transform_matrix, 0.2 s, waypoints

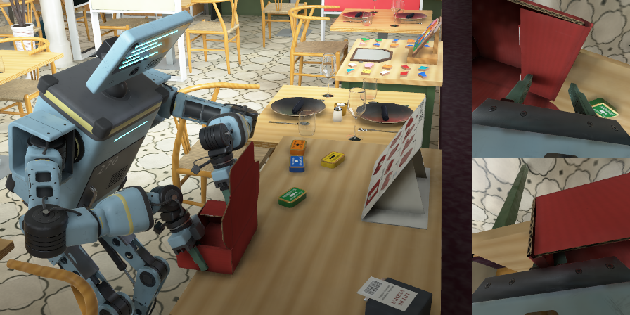R 532 -214 801, 46 6 -89, -15 99 0, 9. L 520 12 867, 33 -6 -94, -16 98 -12, 72. Base. Camera 1196 -1307 1692, -41 81 -42, 90 44 -4
right matrix: -0.878 -0.146 0.457 0.532 -0.131 0.989 0.065 -0.214 -0.461 -0.003 -0.887 0.801; gripper: 0.009
left matrix: -0.931 -0.160 0.329 0.520 -0.190 0.980 -0.060 0.012 -0.313 -0.119 -0.942 0.867; gripper: 0.072
base: 0.000 0.000 0.000

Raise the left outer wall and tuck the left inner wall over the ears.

right matrix: -0.875 -0.156 0.459 0.531 -0.139 0.988 0.071 -0.213 -0.464 -0.002 -0.886 0.800; gripper: 0.000
left matrix: -0.903 -0.160 0.400 0.531 -0.189 0.981 -0.036 0.003 -0.387 -0.108 -0.916 0.842; gripper: 0.056
